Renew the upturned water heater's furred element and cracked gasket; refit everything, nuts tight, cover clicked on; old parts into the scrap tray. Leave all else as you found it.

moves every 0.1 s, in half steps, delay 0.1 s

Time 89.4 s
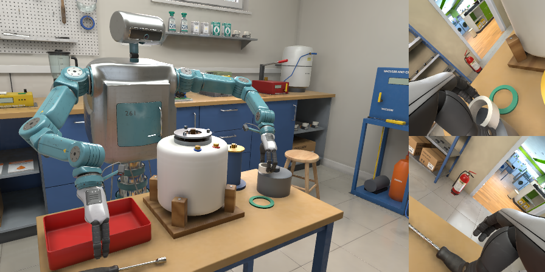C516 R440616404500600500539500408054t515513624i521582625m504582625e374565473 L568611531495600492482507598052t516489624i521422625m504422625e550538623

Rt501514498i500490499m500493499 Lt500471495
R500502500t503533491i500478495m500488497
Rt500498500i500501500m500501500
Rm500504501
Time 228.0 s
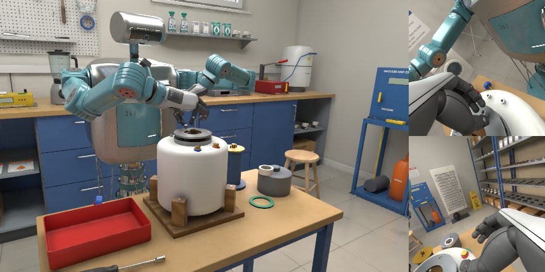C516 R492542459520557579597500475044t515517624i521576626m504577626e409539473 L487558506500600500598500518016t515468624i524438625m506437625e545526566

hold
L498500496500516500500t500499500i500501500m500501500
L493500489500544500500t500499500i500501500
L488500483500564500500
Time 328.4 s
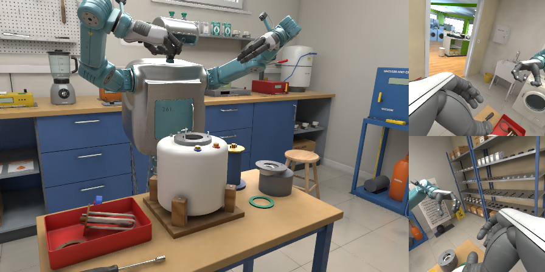C516 R476501466540558571587500451016t517525606i517569608m506544574e412515497 L531501487418558499499500600036t515479625i524428625m506428625e557503576

hold
R500502500
R502510498 L500508498e506514497
R502522498502500500500e509530493 L502522498e511538493
R502536496e511550489 L504538496e519558490
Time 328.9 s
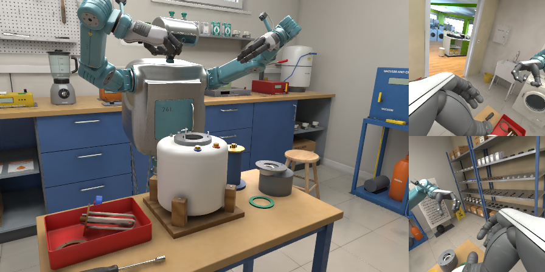C516 R476502466540558571587500451016t517525606i517569608m506544574e412516497 L530502487418558499499500600036t515479625i524428625m506428625e557504576

R502548496502500502500e509564485 L504548496500500502500e523570492
R502552496e506570483 L502552498e525576492
R502548498e506568483 L502548498e523572490
R500542500e504564484 L500542500500500500500e519566490
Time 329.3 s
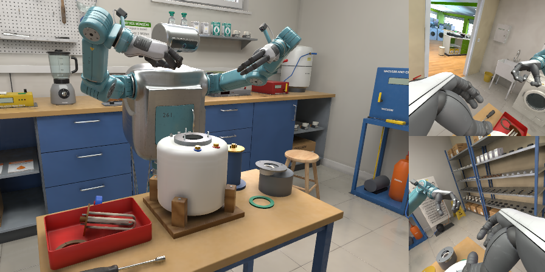C516 R476512465540557572587501451016t517525606i517569608m506544574e414529494 L531512486418557499499500600036t515479625i524428625m506428625e561519574

R500542500e504564484 L500544500e519566488
R500544500e504564484 L500546500e519568488
R500544500e504562484 L500544500e517566488
R500542500e505560485 L500540500e515562489
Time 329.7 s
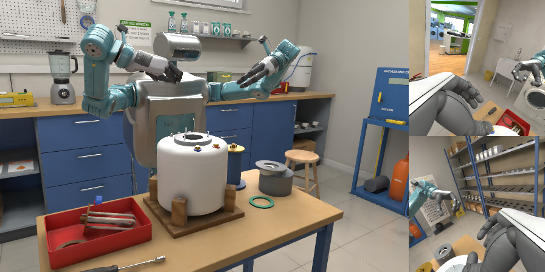C516 R476521465540557572587501451016t517525606i517569608m506544574e415543490 L531522486418557499499499600036t515479625i524428625m506428625e566533571

R500540500e507558485 L498540502e515560487
R500542500e507560485 L500542500e515564487
R500542500e504560484 L500542500e513564485
R498540502e504558484 L500540502e512564483
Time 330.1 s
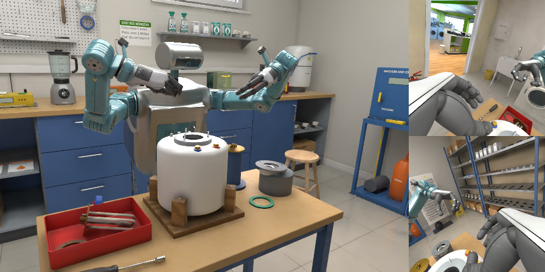C516 R476530465540557572587501451016t517525606i517569608m506544574e416555487 L531530486418557499499500600036t515479625i524428625m506428625e569547569

R498538502e506558483 L498538504e510564483
R498534504e508554483 L498532504e508560481
R498522504500500498500e509540485 L496522502500500500500e504548480
R496506504498500498500e505520491 L496506502e498528484
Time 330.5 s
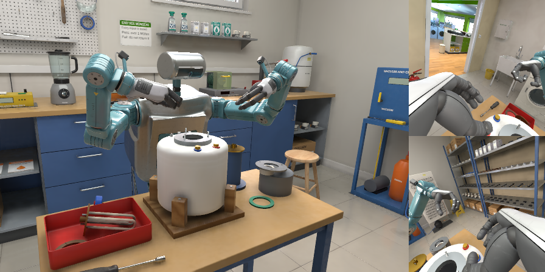C516 R476539465540557572587501451016t517525606i517569608m506544574e417567483 L531539486418557499499500600036t515479625i524428625m506428625e572560565

L496498504e495510492
hold
hold
L502504498500500500500
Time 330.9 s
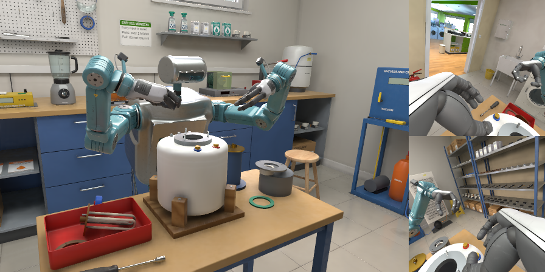C516 R475539466541558571587499451016t517525606i517569608m506544574e417570482 L530539487418557499499500600036t515479625i524428625m506428625e571564563

hold
R507498489
R524494458e508452499 L500502500
R534494434e514424503
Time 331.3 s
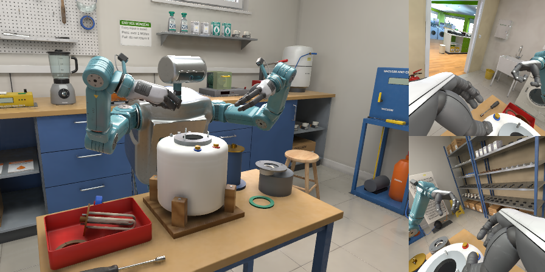C516 R476539465540557571587500451016t517525606i517569608m506544574e418569482 L530539487418557499499500600036t515479625i524428625m506428625e571564563

R521496450500500500500e513440505
hold
hold
hold
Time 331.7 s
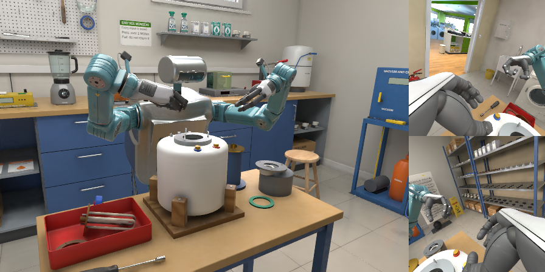C516 R480538456540557572588500452016t517525606i517569608m506544574e420558483 L531539487418557499499500600036t515479625i524428625m506428625e571564563

hold
Lt500501500i500498501m500501499
Lt500508501i499490502m499509495
Lt500520501i496478501m499524477
Lt500528499i494472498m499526462
